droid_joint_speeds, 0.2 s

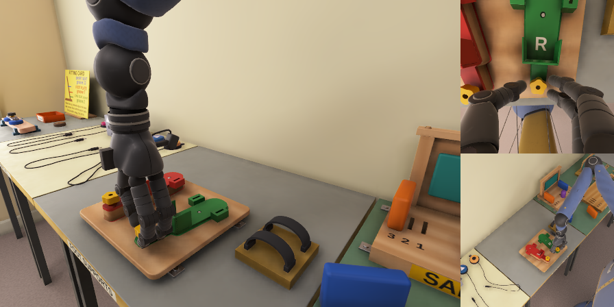R joints 106 50 -124 136 -68 -7 -73, 512 -258 837, 0 0 -100, -42 -91 0, 40, tips 0 -32 176, 15 30 178, -15 30 178. Torso joints 667. Camera 204 -547 1112, 88 34 -34, 36 -93 0

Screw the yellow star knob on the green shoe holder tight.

[-0.02, -0.02, 0.02, -0.03, 0.00, 0.02, -0.70, 0.81, 0.000, 0.013, 0.000, 0.000, -0.015, 0.000, 0.000, -0.012, 0.000, 0.000]
